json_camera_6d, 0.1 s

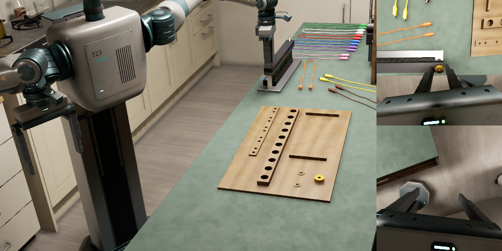R -348 86 1408, 11 88 47, -78 37 -50, 128. L 328 -254 2194, 11 88 47, -29 48 -83, 39. Base. Camera 960, -11 -88 -47
{"right": {"position": [-0.348, 0.086, 1.408], "rotation": [0.614, 0.308, -0.726, -0.781, 0.369, -0.504], "gripper": 0.128}, "left": {"position": [0.328, -0.254, 2.194], "rotation": [0.950, 0.047, -0.309, -0.293, 0.476, -0.829], "gripper": 0.039}, "base": [0.000, 0.000, 0.000]}

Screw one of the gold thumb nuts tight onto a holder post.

{"right": {"position": [-0.348, 0.086, 1.409], "rotation": [0.614, 0.308, -0.726, -0.781, 0.369, -0.504], "gripper": 0.128}, "left": {"position": [0.327, -0.254, 2.194], "rotation": [0.938, -0.245, 0.245, 0.329, 0.408, -0.851], "gripper": 0.039}, "base": [0.000, 0.000, 0.000]}
